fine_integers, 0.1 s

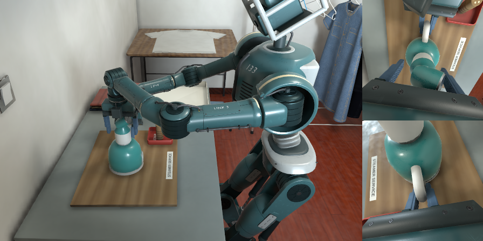R 566 -38 56, -2 62 -79, 100 3 0, 18. L 564 52 174, -1 -1 -100, -100 7 1, 90. Base. Camera 324 1004 794, 2 -86 -52, -100 -3 0
56588,-3782,5647,-18118,-18604,-6225,1788,56357,5221,17397,21327,-22884,78,9003,0,0,0

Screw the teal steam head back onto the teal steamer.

56614,-3779,5609,-18123,-18595,-6250,0,56349,5223,17397,26017,-17395,124,9003,-20,-2,0
